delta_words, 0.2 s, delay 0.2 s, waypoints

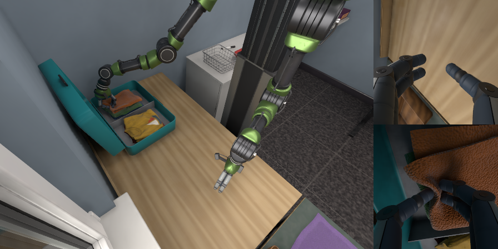R -451 869 858, 6 100 5, 76 -8 65, 8, tips 0 -11 142, 12 13 145, -12 13 145. L 171 811 333, -38 80 -46, 41 59 69, 29, tips 0 24 146, 12 -23 147, -12 -23 147. Base. Camera 942, 3 77 64, 100 -3 0

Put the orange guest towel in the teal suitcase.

R down 1 tipnear 1 tipleft 1 open 38t500482504i500521502m500521502 L right 0 tipaway 0 close 1t500500500i500501500m500500500 B500500500
